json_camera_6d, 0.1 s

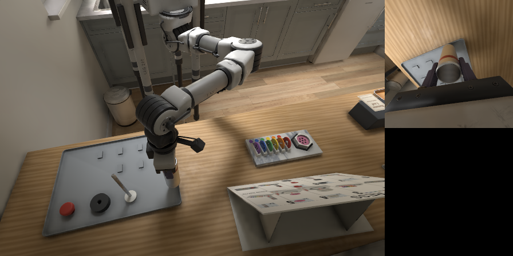R -67 113 537, 1 62 78, 7 78 -62, 48. Base. Camera 1533, -1 -62 -78
{"arm": {"position": [-0.067, 0.113, 0.537], "rotation": [0.997, -0.064, 0.033, 0.070, 0.780, -0.622], "gripper": 0.048}, "base": [0.000, 0.000, 0.000]}

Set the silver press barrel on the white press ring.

{"arm": {"position": [-0.014, 0.090, 0.534], "rotation": [0.974, -0.185, 0.130, 0.225, 0.760, -0.609], "gripper": 0.043}, "base": [0.000, 0.000, 0.000]}
